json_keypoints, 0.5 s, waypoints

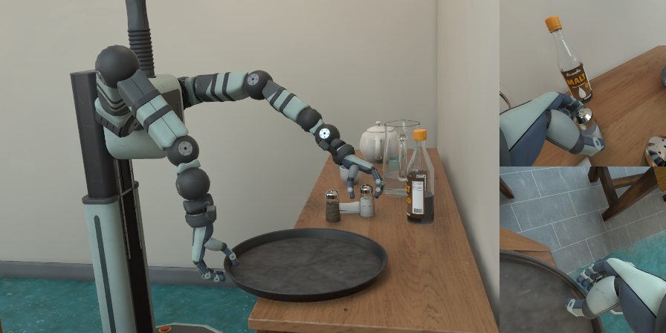R 417 -472 811, 67 22 -71, -68 -22 -70, 32, tips 13 17 104, 18 60 105, 4 62 105, -11 63 102. L 689 -87 863, 5 -50 -86, -100 2 -7, 50, tips 13 -6 105, 18 -70 106, 4 -68 105, -10 -68 102. Camera 772 -1502 1295, -26 94 -23, 97 25 -8
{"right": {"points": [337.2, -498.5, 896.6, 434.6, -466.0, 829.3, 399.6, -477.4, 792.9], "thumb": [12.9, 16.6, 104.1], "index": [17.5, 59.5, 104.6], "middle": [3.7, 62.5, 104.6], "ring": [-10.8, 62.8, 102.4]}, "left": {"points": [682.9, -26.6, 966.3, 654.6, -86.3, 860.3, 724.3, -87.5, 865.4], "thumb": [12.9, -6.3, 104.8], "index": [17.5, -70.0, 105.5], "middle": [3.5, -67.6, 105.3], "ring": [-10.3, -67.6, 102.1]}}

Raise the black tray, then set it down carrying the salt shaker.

{"right": {"points": [346.7, -524.7, 858.6, 457.1, -487.9, 824.6, 443.9, -492.1, 794.0], "thumb": [13.2, 25.4, 102.2], "index": [17.4, 56.8, 103.8], "middle": [3.2, 59.3, 104.3]}, "left": {"points": [682.9, -26.8, 966.1, 660.6, -86.6, 860.5, 718.3, -87.7, 864.7], "thumb": [12.9, -13.1, 104.8], "index": [17.5, -60.1, 105.5], "middle": [3.5, -64.9, 105.4], "ring": [-10.3, -58.2, 102.1]}}
